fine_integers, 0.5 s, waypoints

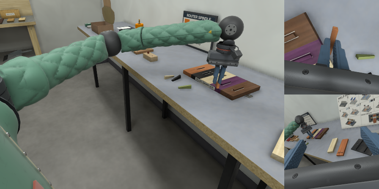R 537 -501 1114, 82 57 -7, 53 -80 -28, 110. L 850 147 889, -9 -2 -100, -76 65 6, 8. Base. Camera 203 -282 1245, 46 73 -51, 84 -54 -1
53659,-50129,111420,-19245,-3039,-16370,11000,85026,14721,88908,12833,-27628,-293,800,0,0,0

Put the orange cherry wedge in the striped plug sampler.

53692,-50165,111447,-19238,-3047,-16382,11000,91003,23956,89908,24801,-18332,-1047,0,32,49,-1
